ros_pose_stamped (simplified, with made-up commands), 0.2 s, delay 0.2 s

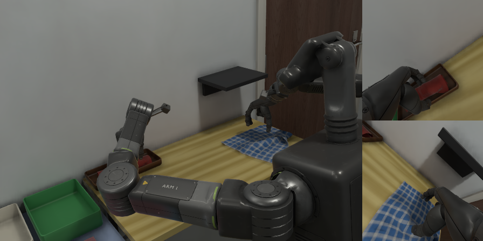R 527 -254 78, 0 1 -100, 100 7 0, 75, tips 15 4 124, 23 94 126, 6 94 125, -10 40 66, -21 39 60. L 674 197 79, 3 -1 -100, -100 1 -3, 45, tips 15 -17 124, 24 -77 125, 6 -77 125, -10 -40 66, -21 -39 59. Base. Camera -318 650 672, 76 -50 -41, -58 -81 -8
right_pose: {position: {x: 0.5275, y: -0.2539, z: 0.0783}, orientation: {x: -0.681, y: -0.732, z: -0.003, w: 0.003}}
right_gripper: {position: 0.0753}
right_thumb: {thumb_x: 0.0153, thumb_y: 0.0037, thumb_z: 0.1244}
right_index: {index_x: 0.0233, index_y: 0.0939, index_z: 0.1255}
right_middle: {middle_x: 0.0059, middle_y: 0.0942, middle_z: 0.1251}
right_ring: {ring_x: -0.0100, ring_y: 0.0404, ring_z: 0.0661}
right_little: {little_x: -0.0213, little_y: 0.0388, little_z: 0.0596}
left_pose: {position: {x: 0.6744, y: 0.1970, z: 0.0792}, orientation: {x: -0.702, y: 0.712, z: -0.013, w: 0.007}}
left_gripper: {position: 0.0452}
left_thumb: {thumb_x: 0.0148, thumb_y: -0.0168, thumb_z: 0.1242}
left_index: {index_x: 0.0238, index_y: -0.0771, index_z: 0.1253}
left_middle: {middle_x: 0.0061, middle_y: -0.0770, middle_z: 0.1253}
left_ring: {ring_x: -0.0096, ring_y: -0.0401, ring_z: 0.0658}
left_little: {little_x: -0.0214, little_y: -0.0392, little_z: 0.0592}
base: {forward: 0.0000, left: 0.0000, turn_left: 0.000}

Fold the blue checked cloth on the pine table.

right_pose: {position: {x: 0.5479, y: -0.3098, z: 0.0760}, orientation: {x: -0.698, y: -0.716, z: -0.016, w: 0.016}}
right_gripper: {position: 0.0508}
right_thumb: {thumb_x: 0.0153, thumb_y: 0.0142, thumb_z: 0.1245}
right_index: {index_x: 0.0233, index_y: 0.0768, index_z: 0.1255}
right_middle: {middle_x: 0.0059, middle_y: 0.0816, middle_z: 0.1252}
right_ring: {ring_x: -0.0101, ring_y: 0.0407, ring_z: 0.0657}
right_little: {little_x: -0.0210, little_y: 0.0387, little_z: 0.0597}
left_pose: {position: {x: 0.6485, y: 0.1015, z: 0.0770}, orientation: {x: -0.702, y: 0.712, z: -0.017, w: -0.005}}
left_gripper: {position: 0.0459}
left_thumb: {thumb_x: 0.0149, thumb_y: -0.0159, thumb_z: 0.1242}
left_index: {index_x: 0.0237, index_y: -0.0776, index_z: 0.1253}
left_middle: {middle_x: 0.0061, middle_y: -0.0772, middle_z: 0.1253}
left_ring: {ring_x: -0.0096, ring_y: -0.0400, ring_z: 0.0658}
left_little: {little_x: -0.0210, little_y: -0.0393, little_z: 0.0588}
base: {forward: 0.0001, left: -0.0001, turn_left: 0.000}
